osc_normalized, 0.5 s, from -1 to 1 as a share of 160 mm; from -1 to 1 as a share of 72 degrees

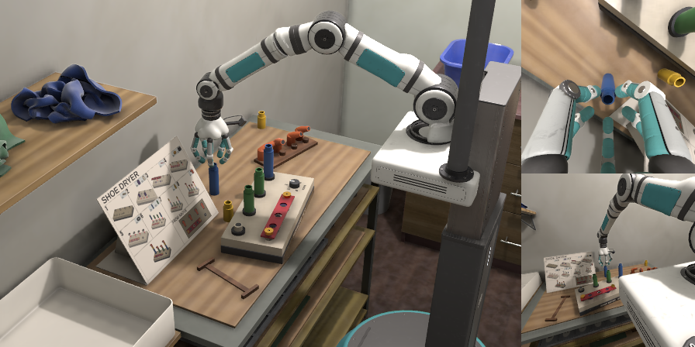R 711 145 144, 0 0 -100, 22 98 0, 47, tips 0 -31 147, 30 -10 147, 18 26 147, -19 26 146, -30 -10 146. Base. Camera -364 1903 1370, 39 -75 -53, -89 -46 0

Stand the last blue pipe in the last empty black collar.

[-0.002, -0.003, -0.297, 0.000, 0.000, 0.000, 0.58, 0.000, 0.048, 0.000, -0.044, 0.016, 0.001, -0.032, -0.048, 0.000, 0.017, -0.038, 0.000, 0.040, 0.011, 0.000, 0.000, 0.000, 0.000]
